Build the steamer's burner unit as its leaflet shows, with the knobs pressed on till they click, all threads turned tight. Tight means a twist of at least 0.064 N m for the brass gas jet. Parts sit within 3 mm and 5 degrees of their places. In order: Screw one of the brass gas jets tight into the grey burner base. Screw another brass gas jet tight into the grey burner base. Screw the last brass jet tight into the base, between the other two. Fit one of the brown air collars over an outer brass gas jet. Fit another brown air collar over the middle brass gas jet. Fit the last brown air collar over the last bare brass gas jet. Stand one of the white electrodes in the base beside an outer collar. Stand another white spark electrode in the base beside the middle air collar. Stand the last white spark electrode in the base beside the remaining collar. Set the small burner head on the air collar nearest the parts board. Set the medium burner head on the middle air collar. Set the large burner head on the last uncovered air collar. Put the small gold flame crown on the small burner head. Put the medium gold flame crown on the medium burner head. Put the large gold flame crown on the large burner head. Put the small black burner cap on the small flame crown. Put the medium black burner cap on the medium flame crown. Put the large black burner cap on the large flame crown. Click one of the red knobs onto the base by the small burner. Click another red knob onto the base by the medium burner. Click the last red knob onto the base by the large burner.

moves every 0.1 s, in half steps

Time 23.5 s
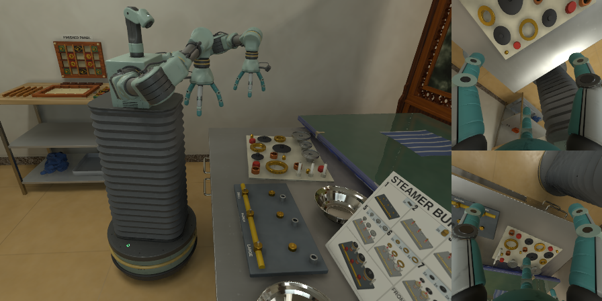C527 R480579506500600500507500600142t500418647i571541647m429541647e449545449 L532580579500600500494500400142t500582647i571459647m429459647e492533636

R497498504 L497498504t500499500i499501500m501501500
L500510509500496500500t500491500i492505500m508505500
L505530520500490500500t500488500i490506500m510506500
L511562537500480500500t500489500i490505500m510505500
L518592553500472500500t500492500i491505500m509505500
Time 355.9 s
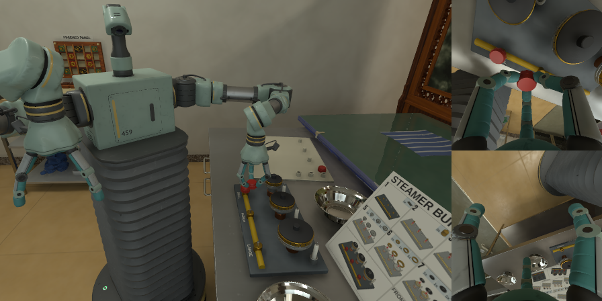C527 R420579364500600500579500561142t500418647i571541647m429541647e357545349 L527626440500600500587500450027t500521645i518489645m480488645e554568507

B519495459
B511497476
hold
hold
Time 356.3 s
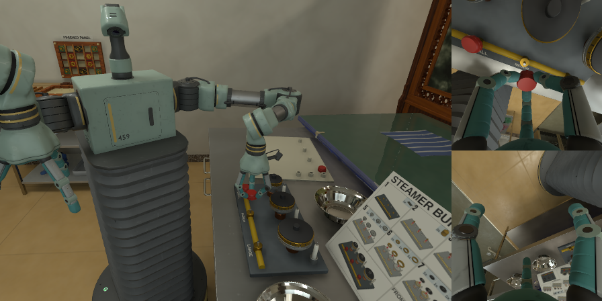C527 R414579359500600501583500556142t500418647i571541647m429541647e349545349 L525626428500600501583500445027t500521645i518489645m480488645e558568492

hold
hold
hold
hold
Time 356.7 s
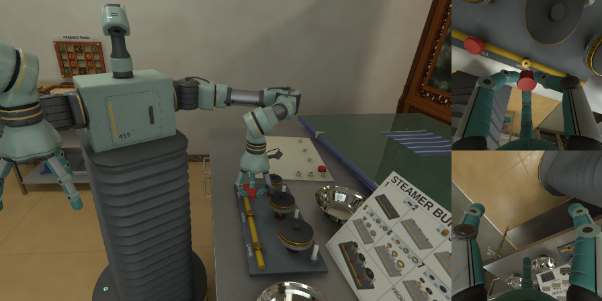C527 R414579361500600500582500557142t500418647i571541647m429541647e349545350 L526625430500600500583500445027t500521645i518489645m480488645e558568492

hold
hold
hold
hold
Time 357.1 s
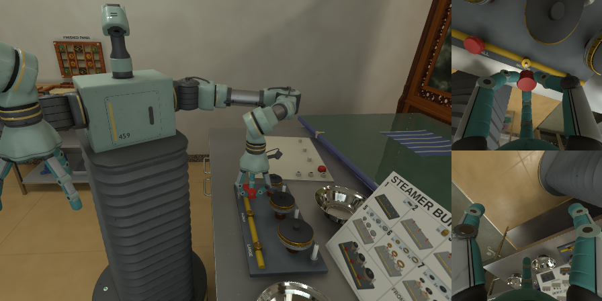C527 R414579360500600500582500557142t500418647i571541647m429541647e349545349 L525625430500600500583500445027t500521645i518489645m480488645e558568492

hold
hold
hold
L499520503
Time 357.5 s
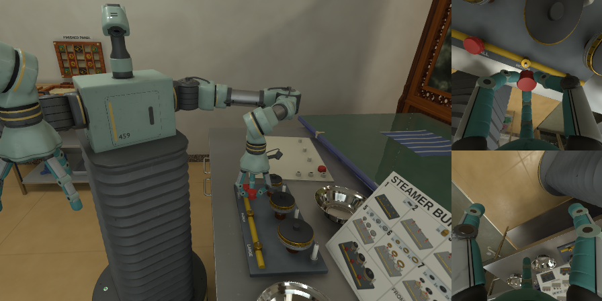C527 R414579360500600501582500557142t500418647i571541647m429541647e349545349 L526625429500600500583500445027t500521645i518489645m480488645e558568492

L497540504
L497552504
L499550503
L499534503
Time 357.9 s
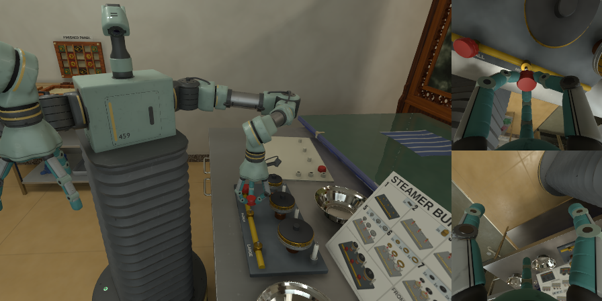C527 R414579360500600500582500557142t500418647i571541647m429541647e349545350 L526633430500600500584500445027t500521645i518489645m480488645e558571492

hold
hold
hold
hold
L501510502
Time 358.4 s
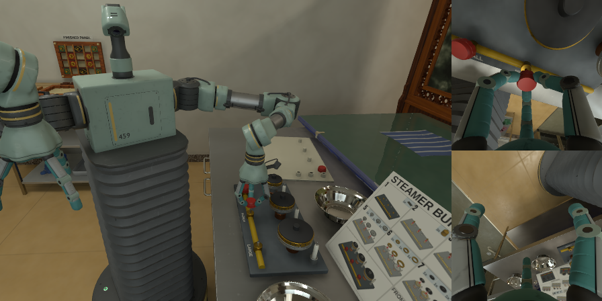C527 R414579360500600501582500557142t500418647i571541647m429541647e349545350 L525635430500600500583500445027t500521645i518489645m480488645e558573492

L501522502
L501532502
L501532502
L499528503
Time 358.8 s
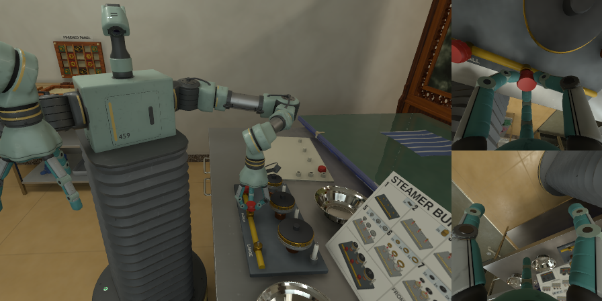C527 R414579360500600500582500557142t500418647i571541647m429541647e349545350 L526638430500600500583500445027t500521645i518489645m480488645e558575492

L499524503
L499516503
Lt499468480i462522468m539526464
L500502500
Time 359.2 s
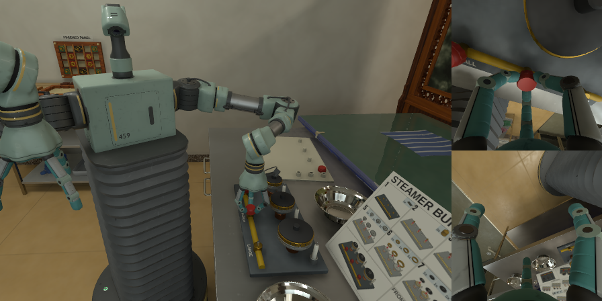C527 R414579360500600500582500557142t500418647i571541647m429541647e349545349 L526642430500600500583500445027t500521645i518489645m480488645e557577492

hold
hold
L500504500
L500510500
L500516500
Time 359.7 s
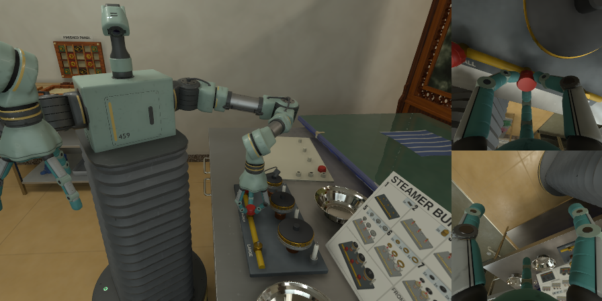C527 R414579360500600500582500557142t500418647i571541647m429541647e349545349 L526642430500600500583500445027t500521645i518489645m481488645e557577492

L498522501
L500526500
L500532500t500468479i461523466m539523467
L500530500
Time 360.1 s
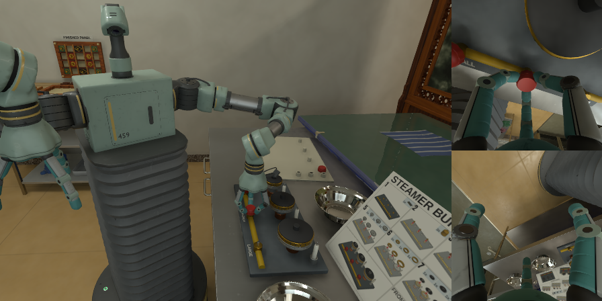C527 R413579361500600500582500557142t500418647i571541647m429541647e349545349 L526643430500600500584500445027t500521645i518489645m481488644e557577492

L500528500
L501516502
L501504502
L501494502
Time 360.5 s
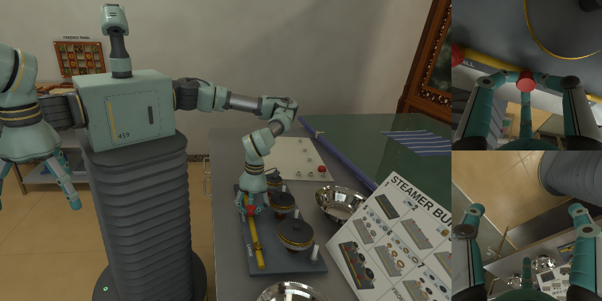C527 R414579360500600501582500557142t500418647i571541647m429541647e349545349 L526643430500600500584500445027t500520644i519489645m482487644e557577492

L499488503
L498486501
hold
hold
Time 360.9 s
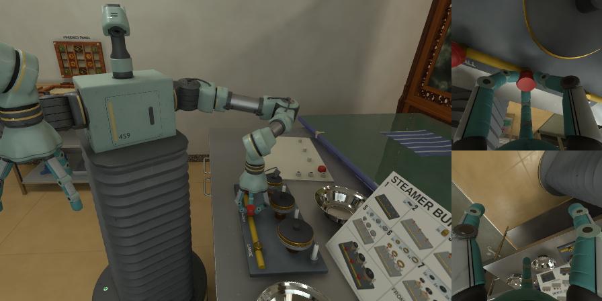C527 R414579360500600501582500557142t500418647i571541647m429541647e349545349 L526643430500600501584501445027t500521644i519489645m481487645e557577492

hold
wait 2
Lt500475486i468518477m532519477
Lt500491496i488507494m512507494
Lt500501500i501500500m499500500
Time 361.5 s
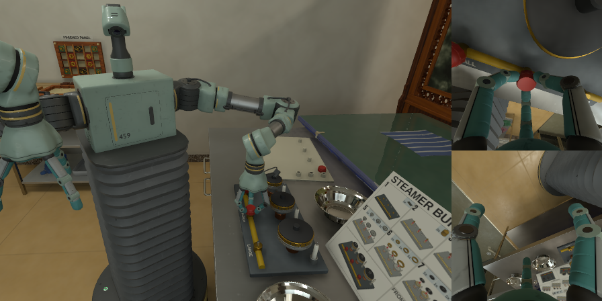C527 R414579360500600500582500557142t500418647i571541647m429541647e349545350 L526642430500600500583500445027t500521645i519489645m481487645e557577492

Lt500502500i501499500m499499500
Lt500503500i502499500m498499500
L499496503t500504500i502499500m497499500
Li502499499
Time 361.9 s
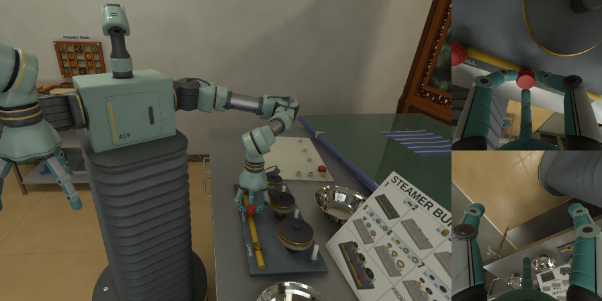C527 R414579360500600500582500557142t500418647i571541647m429541647e349545350 L526641430500600500583500445035t500525645i522487646m478486646e557576492

hold
Lt500502500i502499500m498499500
Lt500503501i503498501m498500501
L499494503t500503501m498500501
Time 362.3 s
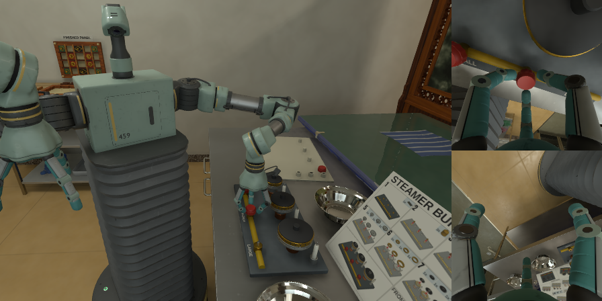C527 R414579360500600501582500557142t500418647i571541647m429541647e349545350 L526641430500600500583500445041t500528646i525485646m475485646e557576493

L498470501t500503501m498500501
L499438503
L504398505i501500500m499500500
L514372516
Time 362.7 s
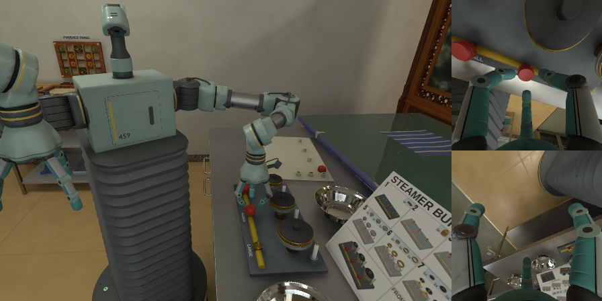C527 R414579360500600501582500557142t500418647i571541647m429541647e349545350 L526632430500600500584500445044t500530646i526485646m474485647e558573493

L544380546
L577406579
L605452605
L621486620
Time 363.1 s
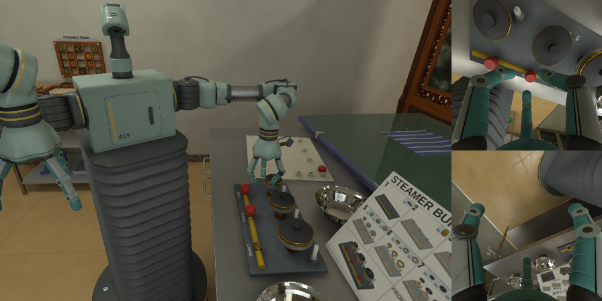C527 R414579360500600501582500557142t500418647i571541647m429541647e349545349 L538618441500600500583500445045t500531646i527485646m474485647e558564506

L628512626
L630520627
L630524627
L629524629
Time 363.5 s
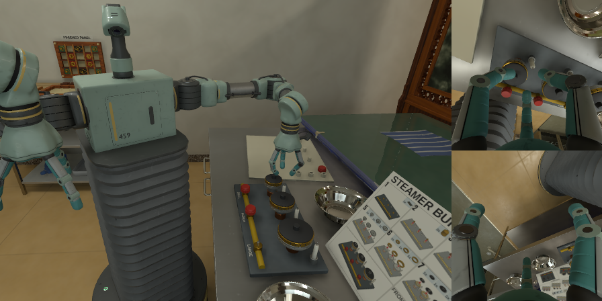C527 R414579360500600500582500557142t500418647i571541647m429541647e349545350 L559622460499600499583500445045t500531646i527485646m474485647e552564528

L629526629
L629526629
L629524629
L629524629
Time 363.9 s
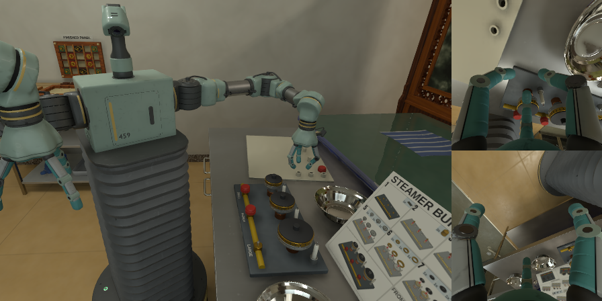C527 R414579360500600500582500557142t500418647i571541647m429541647e349545349 L579626480499600500584500445045t500531646i527485646m474485647e546564541

L629524629
L628524627
L627524624
L620526618
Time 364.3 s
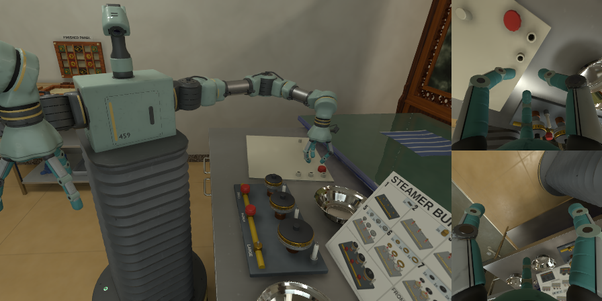C527 R414579360500600500582500557142t500418647i571541647m429541647e349545349 L600630499499600499584500445045t500531646i527485646m474485647e545564544

L604532604
L587538585
L559544559
L535542537
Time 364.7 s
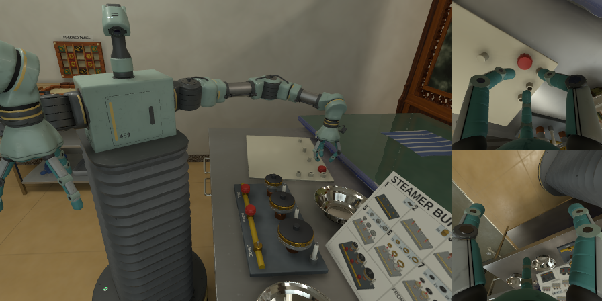C527 R414579360500600500582500557142t500418647i571541647m429541647e349545349 L613637512499600499583500445045t500531646i527485646m474485647e548566538

L516530519
hold
hold
hold
hold
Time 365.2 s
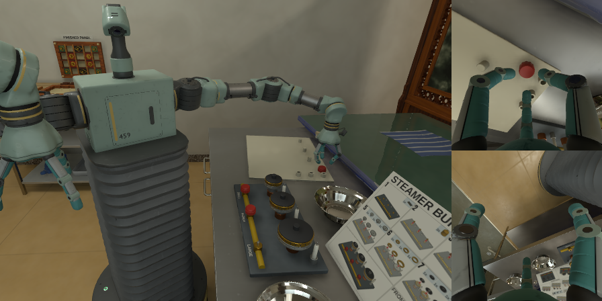C527 R414579360500600500582500557142t500418647i571541647m429541647e349545350 L615640514500600500583500445045t500531646i527485646m474485647e549567536

hold
hold
L497496499
L496496497
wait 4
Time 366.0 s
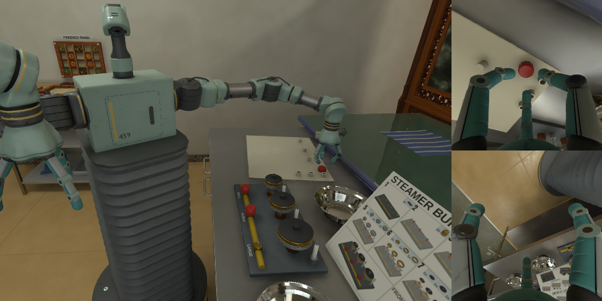C527 R414579360500600500582500557142t500418647i571541647m429541647e349545349 L615640514500600500583500445045t500531646i527485646m474485647e549567536

L496520502
L496542502
L496554502
L496552502
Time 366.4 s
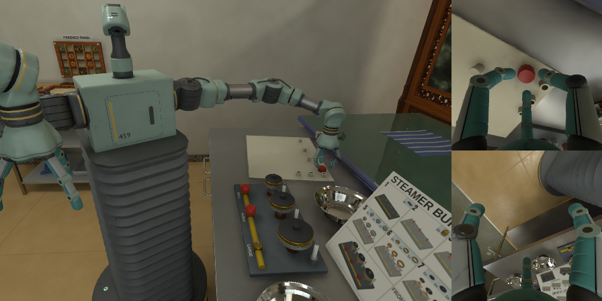C527 R414579360500600500582500557142t500418647i571541647m429541647e349545349 L615645514500600500583500445045t500531646i527485646m474485647e549569535

L496534502
hold
hold
hold
hold
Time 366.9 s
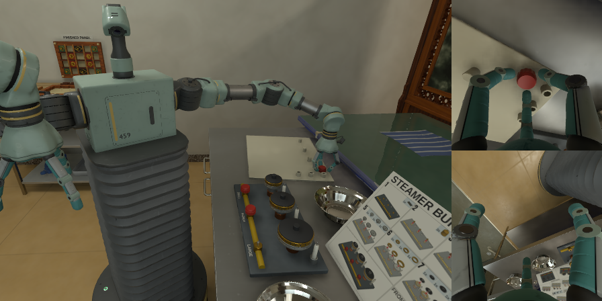C527 R414579360500600500582500557142t500418647i571541647m429541647e349545349 L615650514500600500583500445045t500531646i527485646m474485647e550570534

hold
Lt500492500i493504500m508504500
Lt500497499i496502499m505503498
Lt500485495i481511492m520511491
Lt500496500i496502500m504503500
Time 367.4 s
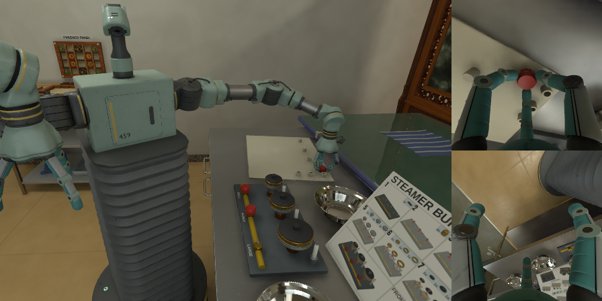C527 R414579360500600500582500557142t500418647i571541647m429541647e349545349 L615650514500600500583500445031t500525645i521488645m481489645e550570534

Lt500500501i499500501m500500501
Lt500486494i482510491m517510491
L497498499t500473484i466520475m533519475
Lt500467479i461523466m539522466
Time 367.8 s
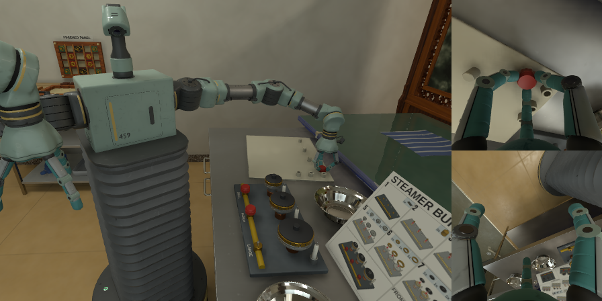C527 R414579360500600500582500557142t500418647i571541647m429541647e349545349 L615650514500600500583500445029t500523646i520488646m482489645e550570534

L497482499m537521468
L495454498
L481430478
L455418442t500470481m536522469
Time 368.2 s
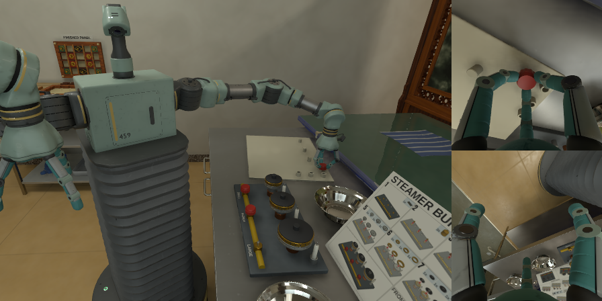C527 R414579360500600500582500557142t500418647i571541647m429541647e349545349 L615647514500600500583500445027t500522645i519488645m483489644e549569535

L428424403
L408436375
L398448362
L394456355
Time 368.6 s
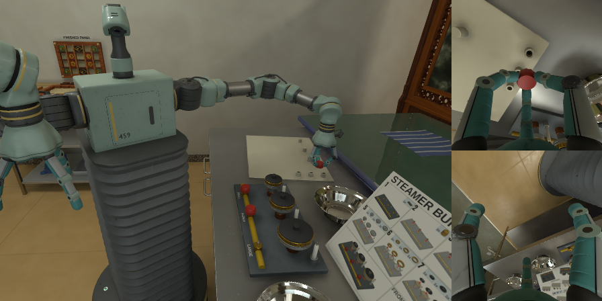C527 R414579361500600500582500557142t500418647i571541647m429541647e349545350 L604636499500600500583500445027t500522644i519488645m483490644e547566540

L392460354
L392462354
L390462355
L392462354e535504424
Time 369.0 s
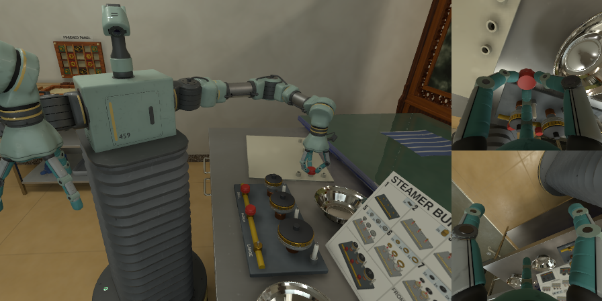C527 R414579360500600500582500557142t500418647i571541647m429541647e349545349 L586630474500600500583500445027t500522644i519488645m483490644e550566534

L392462354
L392462354
L392462354
L392462354
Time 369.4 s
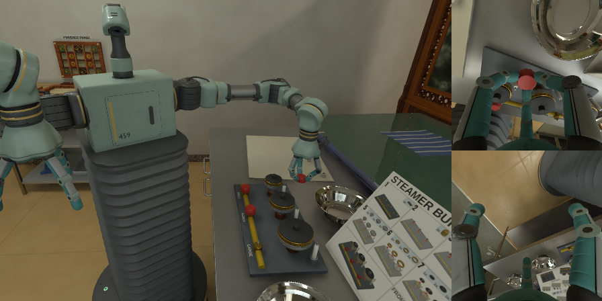C527 R414579360500600500582500557142t500418647i571541647m429541647e349545349 L569624451500600500584500445027t500522644i519488645m483490644e555567520

L392460354
L392460354
L391462352i463524466m537521469
L392462354
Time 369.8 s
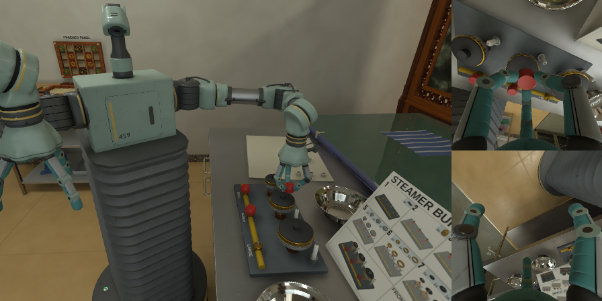C527 R414579360500600500582500557142t500418647i571541647m429541647e349545349 L553618428500600500583500445027t500522644i519488645m483490644e558567498

L390464355
L390466355
L399492364
L411534381
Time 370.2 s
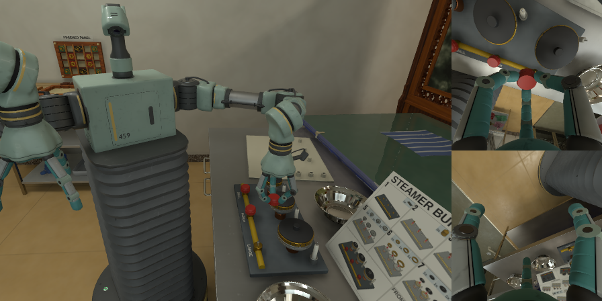C527 R414579360500600500582500557142t500418647i571541647m429541647e349545349 L538614408500600500583500445027t500522645i519489645m483489644e555565472

L434574412
L458598449
L481598478
L493582494
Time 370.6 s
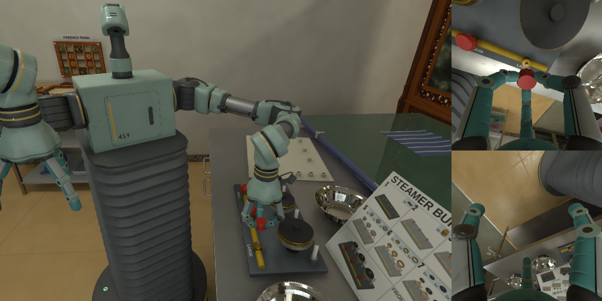C527 R414579360500600501582500557142t500418647i571541647m429541647e349545350 L528625394500600501584500445027t500522645i519489645m483489644e551573460

L498556501
L499530503
hold
hold
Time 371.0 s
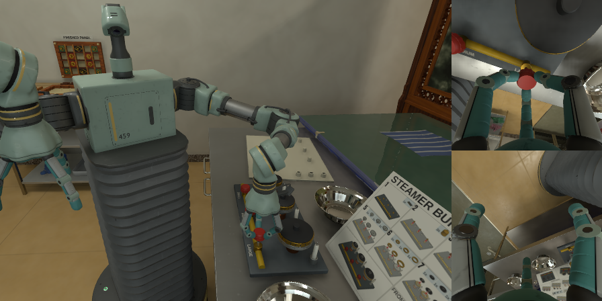C527 R414579360500600500582500557142t500418647i571541647m429541647e349545350 L528634393500600500583500445027t500522645i519489645m483489644e550578460

hold
L499498503
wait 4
L502498504
hold
hold
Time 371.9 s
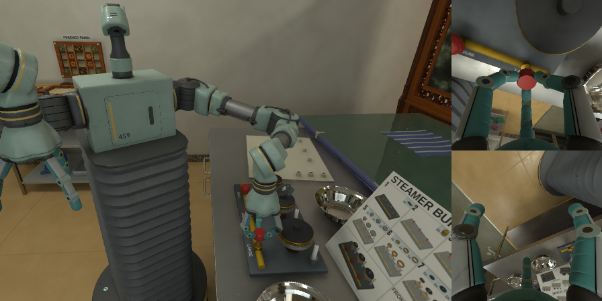C527 R414579360500600501582500557142t500418647i571541647m429541647e349545350 L528634393500600500583500445027t500522645i519489645m483489644e550578460

hold
hold
L500510504
L500522504
L500530504
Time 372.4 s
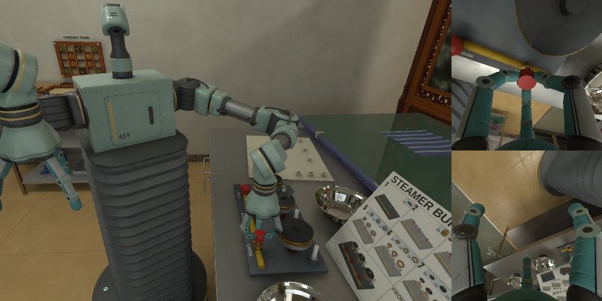C527 R414579360500600501582500557142t500418647i571541647m429541647e349545350 L528636394500600500583500445027t500522645i519489645m483489644e550579461

L501532502
L501528502
L499524503
L499516503
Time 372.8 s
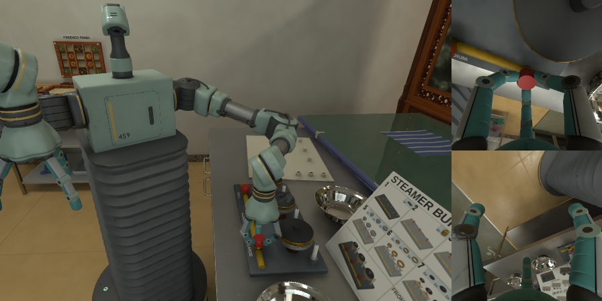C527 R414579360500600501582500557142t500418647i571541647m429541647e349545350 L528641394500600500583500445027t500522645i519489645m483489644e550582461

hold
hold
hold
L501506502
L501512502
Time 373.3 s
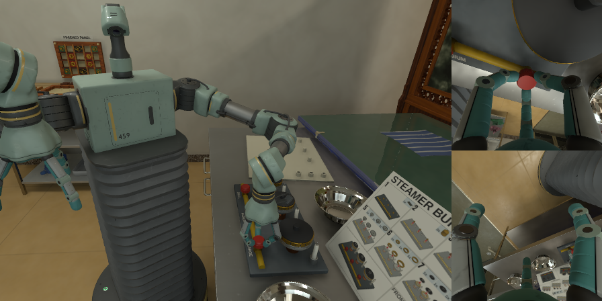C527 R414579360500600501582500557142t500418647i571541647m429541647e349545350 L528642394500600500583500445027t500522644i519489645m483489644e549583461

L501516502
L501522502
L501528502
L501532502
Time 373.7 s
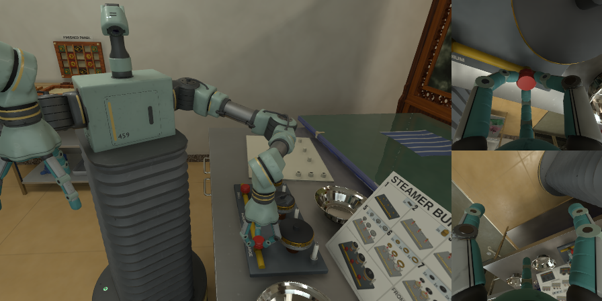C527 R413579360500600500582500557142t500418647i571541647m429541647e349545349 L528642393500600499584499445027t500522644i519488644m483489644e549583461

Li462522469m536522469
hold
L502516504
L502506504
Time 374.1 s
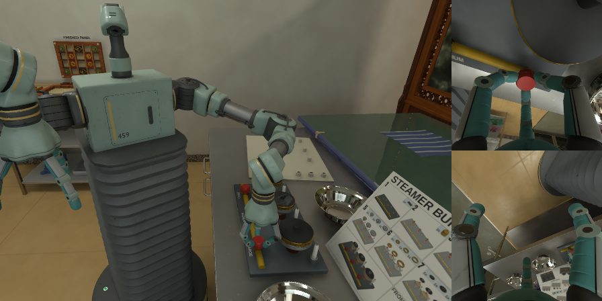C527 R413579360500600500582500557142t500418647i571541647m429541647e349545349 L528643393500600499584499445027t500521644i519488644m483488644e549583461

L502496504
L502488504
L500486504
hold
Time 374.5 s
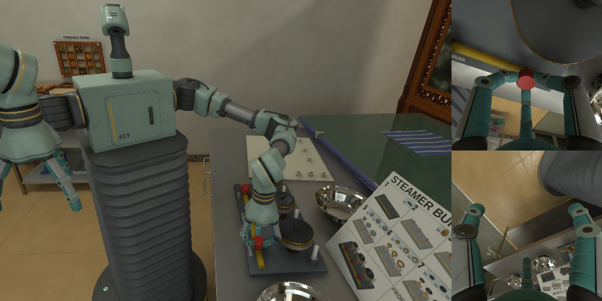C527 R414579360500600501582500557142t500418647i571541647m429541647e349545349 L528642393500600500583500445027t500521644i519488644m483488644e549583461

hold
hold
Lt500477488i469519479m529518479
Lt500492497i488507495m511507495
L501490502t500501500i500499500m500499500
